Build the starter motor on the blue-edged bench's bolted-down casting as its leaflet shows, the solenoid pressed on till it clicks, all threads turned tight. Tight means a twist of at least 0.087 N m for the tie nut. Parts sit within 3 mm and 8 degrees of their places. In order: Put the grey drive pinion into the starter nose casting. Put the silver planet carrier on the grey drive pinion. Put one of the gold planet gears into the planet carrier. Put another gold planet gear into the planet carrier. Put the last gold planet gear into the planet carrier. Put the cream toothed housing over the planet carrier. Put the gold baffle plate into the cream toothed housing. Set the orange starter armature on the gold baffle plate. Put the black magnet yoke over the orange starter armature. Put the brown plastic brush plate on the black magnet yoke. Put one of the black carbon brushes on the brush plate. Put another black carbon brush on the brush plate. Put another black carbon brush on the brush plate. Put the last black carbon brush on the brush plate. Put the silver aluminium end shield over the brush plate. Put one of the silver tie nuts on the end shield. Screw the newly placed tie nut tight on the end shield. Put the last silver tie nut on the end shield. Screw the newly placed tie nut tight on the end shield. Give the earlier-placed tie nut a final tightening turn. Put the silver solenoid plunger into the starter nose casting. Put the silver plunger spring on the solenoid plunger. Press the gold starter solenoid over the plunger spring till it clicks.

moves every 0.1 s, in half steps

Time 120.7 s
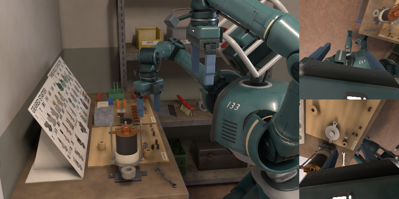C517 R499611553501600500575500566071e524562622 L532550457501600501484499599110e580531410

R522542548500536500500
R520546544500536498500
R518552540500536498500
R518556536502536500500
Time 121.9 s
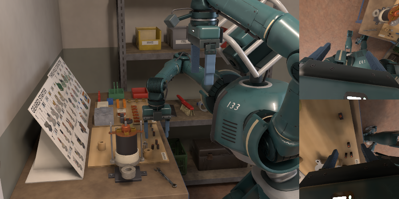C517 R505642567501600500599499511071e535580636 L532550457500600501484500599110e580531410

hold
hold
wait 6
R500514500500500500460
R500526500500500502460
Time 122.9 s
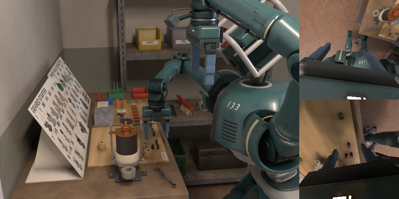C517 R505644567501600500599499511071e535580636 L532550457500600501484499599110e580531410

R500528500500500502460
R500522500
R500512500
R500504500500502500460
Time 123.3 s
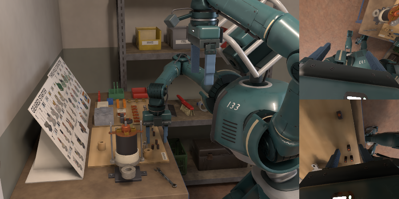C517 R505648567500600500599500511053e535581636 L532550457500600501484499599110e580531410

hold
hold
hold
hold
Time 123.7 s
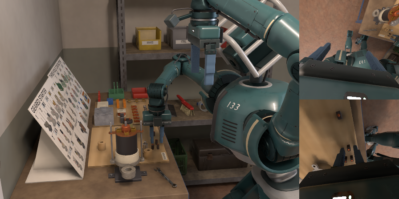C517 R506648568501600500599499511027e535581636 L532550457500600501484499599110e580531410

hold
R500500500500498500480
hold
R500500500500500500500
hold
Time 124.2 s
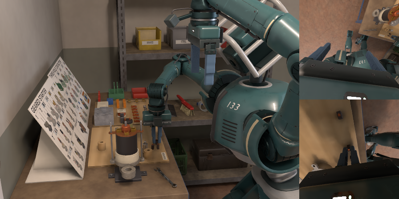C517 R506648568501600500599499511009e535581636 L532550457500600501484499599110e580531410

hold
hold
R500490500500500500497
R500474500
R498448494
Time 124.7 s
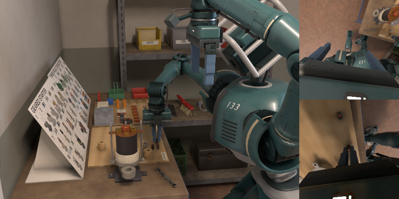C517 R505645567500600500599500511008e535581636 L532550457500600501484500599110e580531410

R494424484
R488410468e478446474
R482410452e466432458
R475414438e456430446
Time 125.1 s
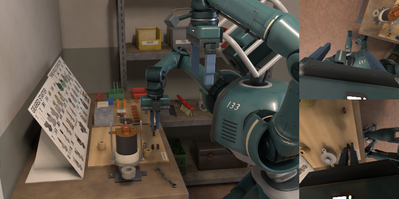C517 R503628561500600500599500511008e531571631 L532550457500600501484500599110e580531410

R471422430e453434438
R469426426e455436430
R467432420e457442426
R465436418500498500500e459448422
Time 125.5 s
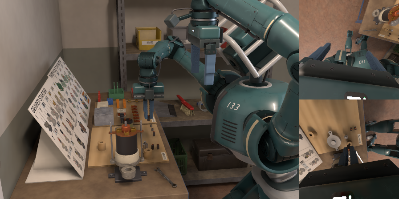C517 R497612545501600500599499511008e522557617 L532550457500600500484500599110e580531410

R465438418e465454420
R467438416
R467438416
R465442416
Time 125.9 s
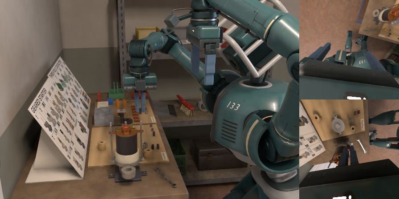C517 R490598528501600501599499512008e515548598 L532550457500600500484500599110e580531410

R463446414
R463466414
R465496414e481496410
R471528432e481506434
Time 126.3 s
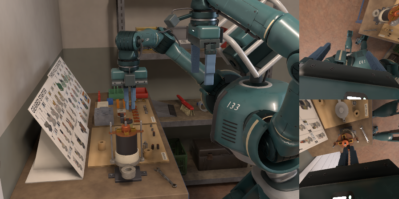C517 R483591509501600500599499512008e510545578 L532550457500600500484500599110e580531410

R484554464e482516472
R494558490e486518498
R498544500e492514506
R500522500
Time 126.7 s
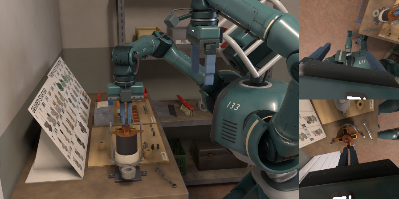C517 R481602504501600500599499512008e507549575 L532550457500600501484500599110e580531410

R500510500
hold
hold
hold
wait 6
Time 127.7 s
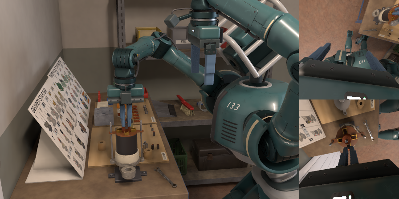C517 R481603504500600500599500512008e507549575 L532550457500600501484500599110e580531410

R500504500
R500508500
R500512500
R500512500
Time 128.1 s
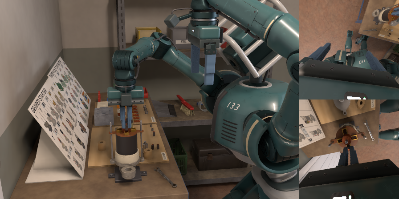C517 R481605504500600500599500512008e507549575 L532550457500600501484499599110e580531410

R500510500
R500506500
R500504500
R500504500500498500500
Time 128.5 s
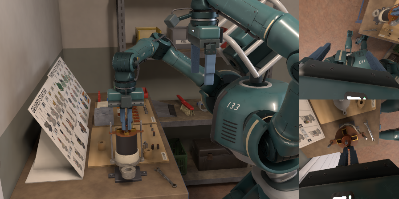C517 R481606504500600500599500512008e506550575 L532550457500600501484499599110e580531410

R500504500
R500504500
R500504500
R500506500
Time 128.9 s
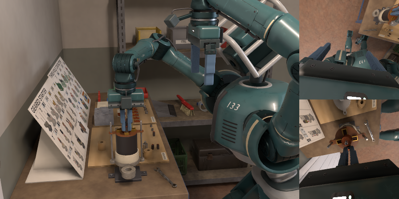C517 R481607504500600500599500513008e506550575 L532550457500600501484499599110e580531410

R500508500
R500508500
R500506500
hold
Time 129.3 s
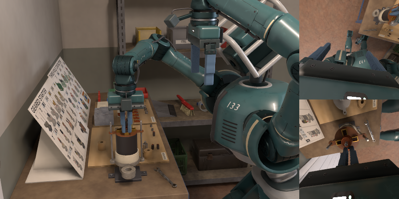C517 R481608504500600500599500513008e506551575 L532550457500600501484499599110e580531410

hold
R500500500500500500519
hold
hold
hold
